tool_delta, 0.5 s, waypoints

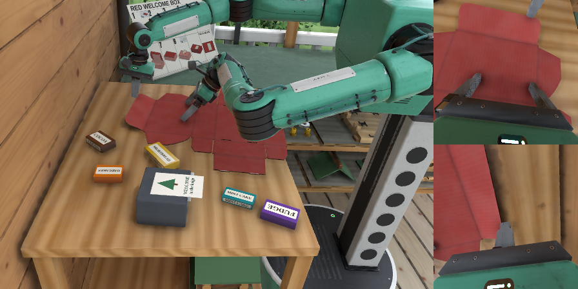R -243 567 1143, -12 99 0, -99 -12 5, 0. L -56 587 1095, -59 81 3, 5 0 100, 110. Base. Camera 605, 5 55 83, 100 -8 0

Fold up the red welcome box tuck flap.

R500475480529500500501 L494499511502498499501 B500500500
